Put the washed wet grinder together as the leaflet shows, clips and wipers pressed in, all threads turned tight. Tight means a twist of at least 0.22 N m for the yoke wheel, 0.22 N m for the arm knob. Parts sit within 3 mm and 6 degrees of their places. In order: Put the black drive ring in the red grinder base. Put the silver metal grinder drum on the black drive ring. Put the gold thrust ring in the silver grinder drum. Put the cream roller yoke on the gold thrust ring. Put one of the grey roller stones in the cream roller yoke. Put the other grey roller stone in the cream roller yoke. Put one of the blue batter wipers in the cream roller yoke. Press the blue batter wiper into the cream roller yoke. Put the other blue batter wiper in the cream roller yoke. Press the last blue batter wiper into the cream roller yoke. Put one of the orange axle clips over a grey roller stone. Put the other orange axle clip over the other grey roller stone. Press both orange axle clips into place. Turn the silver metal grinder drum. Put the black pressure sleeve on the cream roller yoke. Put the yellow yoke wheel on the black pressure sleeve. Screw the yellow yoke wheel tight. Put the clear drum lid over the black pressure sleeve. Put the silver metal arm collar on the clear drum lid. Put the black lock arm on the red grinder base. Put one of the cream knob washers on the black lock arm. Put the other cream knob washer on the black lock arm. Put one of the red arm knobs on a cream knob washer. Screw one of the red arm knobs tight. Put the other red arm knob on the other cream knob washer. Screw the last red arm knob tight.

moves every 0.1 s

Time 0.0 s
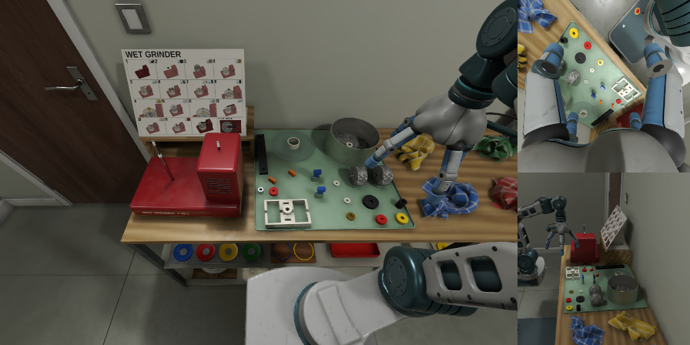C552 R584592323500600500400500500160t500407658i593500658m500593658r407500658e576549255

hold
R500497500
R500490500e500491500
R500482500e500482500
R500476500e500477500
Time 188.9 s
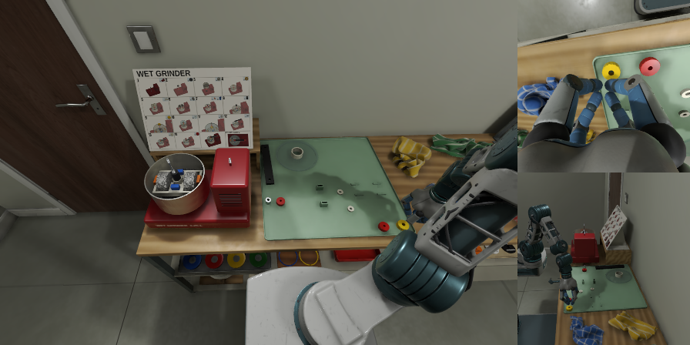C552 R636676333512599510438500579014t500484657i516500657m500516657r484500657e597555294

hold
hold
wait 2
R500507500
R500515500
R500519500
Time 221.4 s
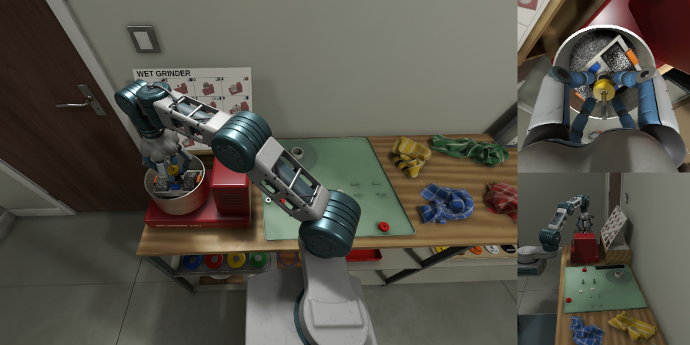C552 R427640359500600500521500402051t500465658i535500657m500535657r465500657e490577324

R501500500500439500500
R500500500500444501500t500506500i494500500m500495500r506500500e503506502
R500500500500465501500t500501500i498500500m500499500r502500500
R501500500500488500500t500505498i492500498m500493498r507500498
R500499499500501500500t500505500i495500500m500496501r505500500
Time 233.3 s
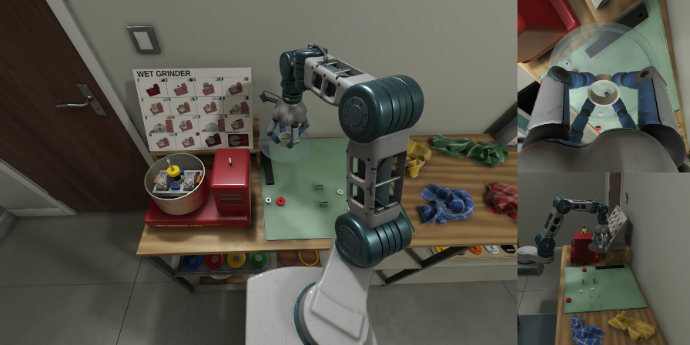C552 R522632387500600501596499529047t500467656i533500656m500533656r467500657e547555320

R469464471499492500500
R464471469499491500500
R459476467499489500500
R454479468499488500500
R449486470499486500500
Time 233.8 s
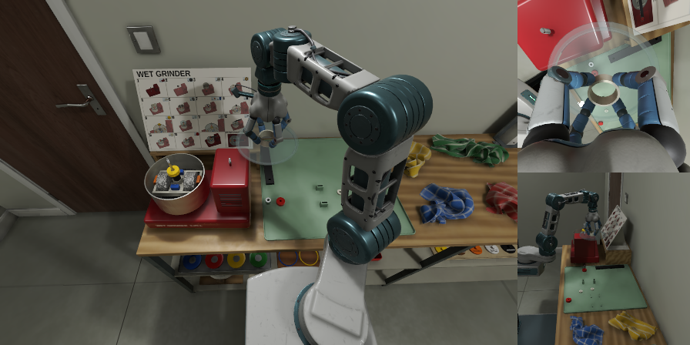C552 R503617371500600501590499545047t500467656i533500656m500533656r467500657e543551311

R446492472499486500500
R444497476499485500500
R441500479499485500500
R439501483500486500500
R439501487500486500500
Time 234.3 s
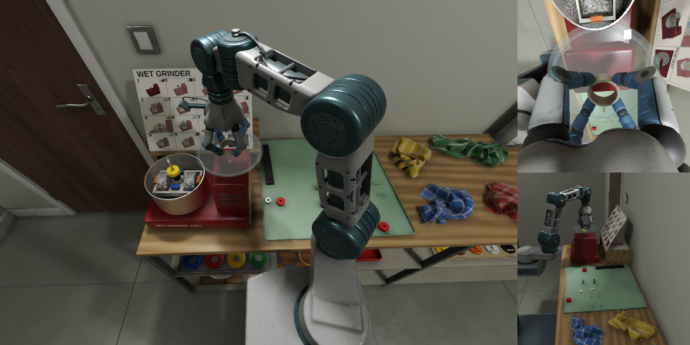C552 R473615359501600500575500566047t500467656i533500656m500533656r467500657e527552312

R438501491500487501500
R438502496500488501500e451517514
R439503499500490501500e448522515
R441505501500491500500e448525514
R449505502500493501500e452523510
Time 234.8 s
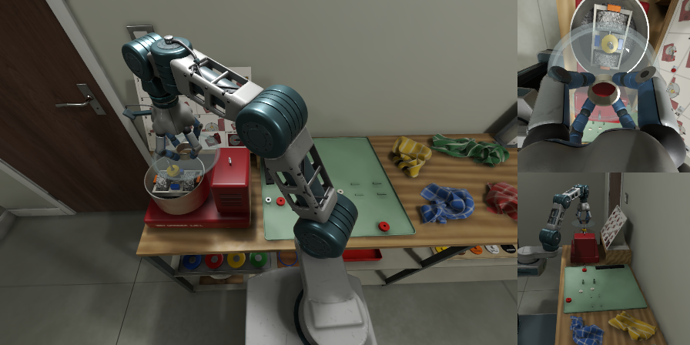C552 R441616357501600500560500580047t500467656i533500656m500533656r467500657e501561319

R458505503500495501500
R471503503501497501500
R482501503501498501500
R492500502
R497499501
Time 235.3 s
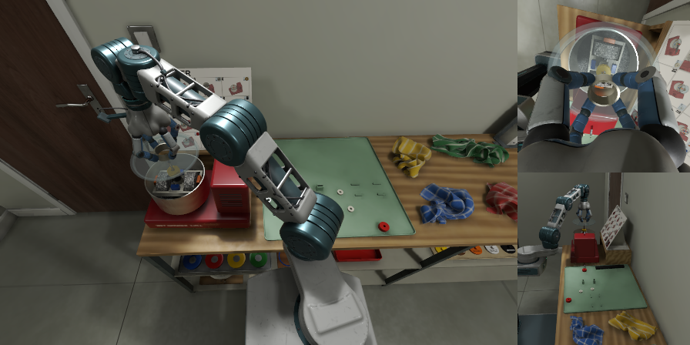C552 R427618359500600500555500584047t500467656i533500656m500533656r467500657e486569322

Rt500519492i467501483m500467483r534501482
hold
hold
R500500500
R500500500
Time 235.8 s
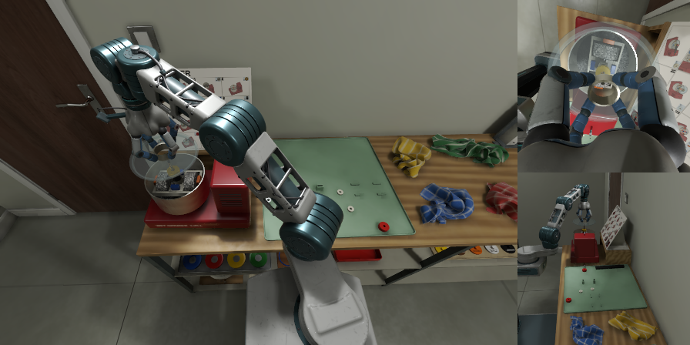C552 R426618359500600500555500584047t500467656i533500656m500533656r467500657e486569322

hold
hold
R502503499
R502507498
R502510499
R501514499
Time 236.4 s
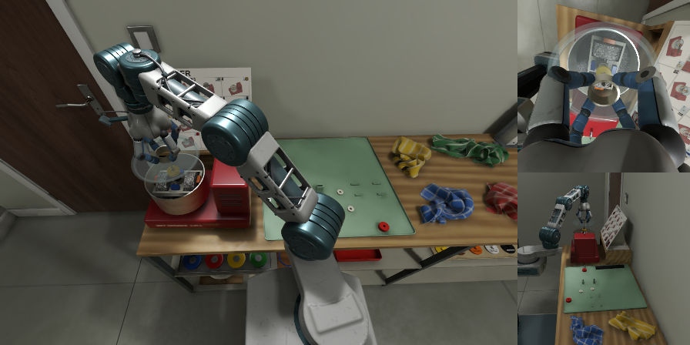C552 R427621359500600500555500584047t500467656i533500656m500533656r467500657e487568321

R500521500
R501527500
R500530500e504501502
R500531500
R500527500
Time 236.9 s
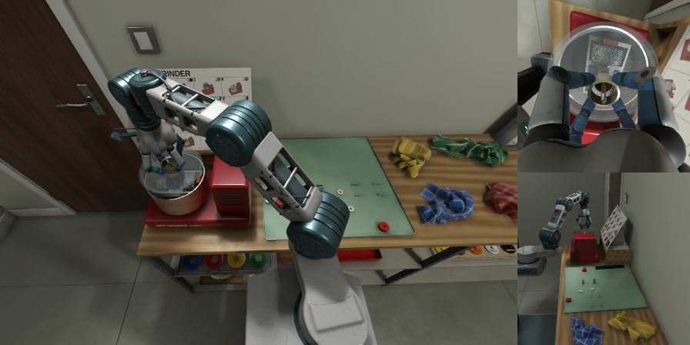C552 R427635358500600500555500584047t500467656i533500656m500533656r467500657e489569322

R501521500500500500500
R501514500
R500510500
hold
hold
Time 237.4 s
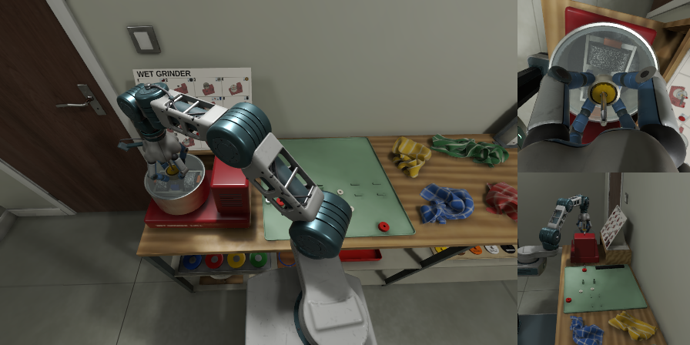C552 R427642359500600500555500584047t500467656i533500656m500533656r467500656e489571322

R500500500
hold
hold
Rt500514495i474501489m500474489r526501488
Rt500505499i491500497m500491497r509500497
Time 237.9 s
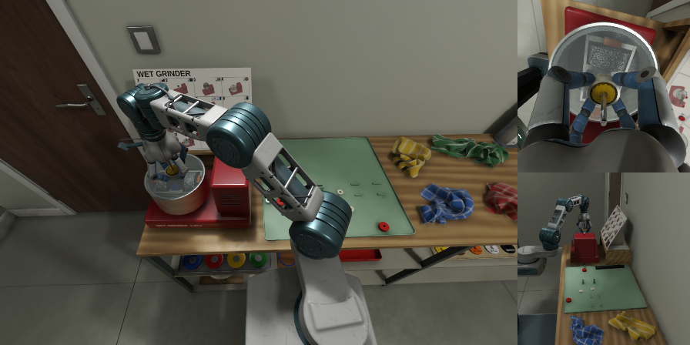C552 R427642359500600500555500584047t500467656i533500656m500533656r467500657e489571322

Rt500499500i501500500m500501500r499500500
Rt500497500i503500500m500503500r497500500
Rt500496500i504500500m500504500r496500500
hold
Rt500498500i503500500m500503500r496500500
Rt500497500i503500500m500503500r496500500
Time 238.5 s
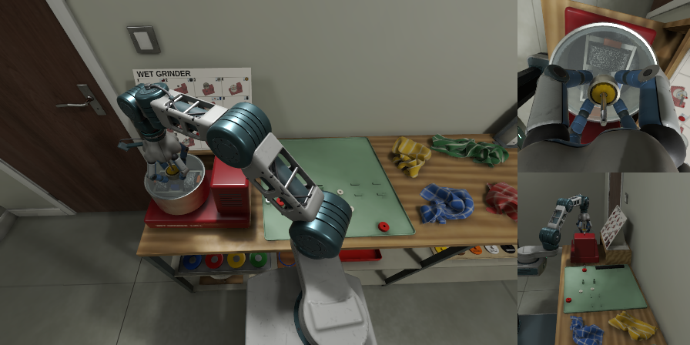C552 R427642359500600500555500584058t500461656i539500657m500539656r461500657e489571323

Rt500497501i503500501m500503501
Rt500497501i503500501m500503501
R500499500r499500501
R501492500
R501483500t500505500i494500500m500494500r505500500
R502471499t500511500i488500500m500488500r512500500
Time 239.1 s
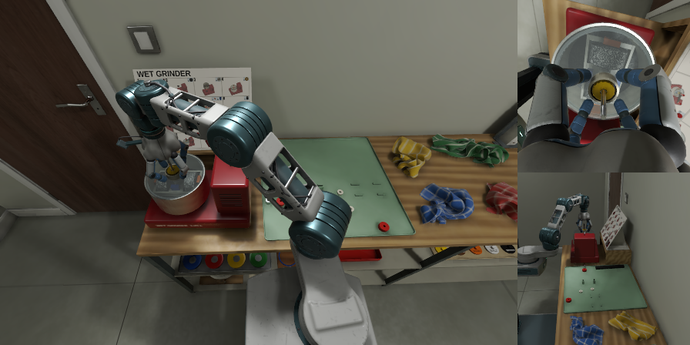C552 R427639359500600500555500584062t500459657i541500658m500541657r459500658e489570322

R503463499t500511500i488500500m500488500r512500500
R506460499t500503500i495500499m500495499r505500499
R510462500500501500500t500510496i484500494m500484494r516500494e505500503
R515470500500502499500t500504499i494500498m500494498r506500498
R521480501500503499500t500510496i485500494m500486494r515500494
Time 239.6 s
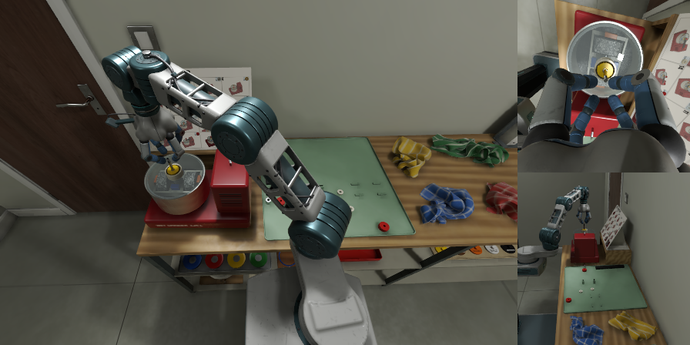C552 R431620358500600500556500583030t500474655i523500654m500523654r477500654e492567322

R529489500499504500500t500498502i506500503m500506503r495500503e524479491
R539495499499506500500t500501500i497500500m500497500r502500500e533471485
R551499499500508500500t500495503i509500504m500508504r491500504
R559501499500509500500
R564502499500510500500
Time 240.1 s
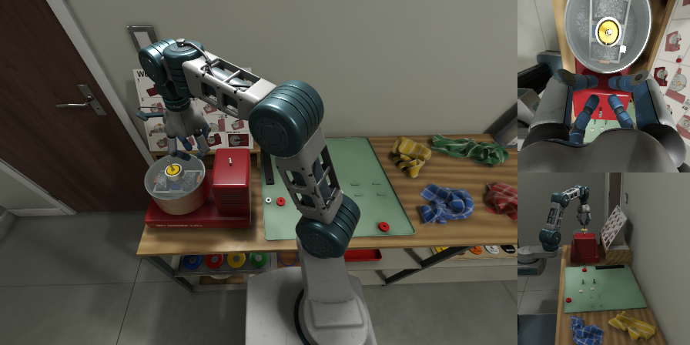C552 R453618358500600501565500576034t500472657i526500657m500525656r474500656e512556316

R564502499499511500500m500503501
R563504499499512499500
R563505499499513499500
R562508499500513499500
R558511499500513500500
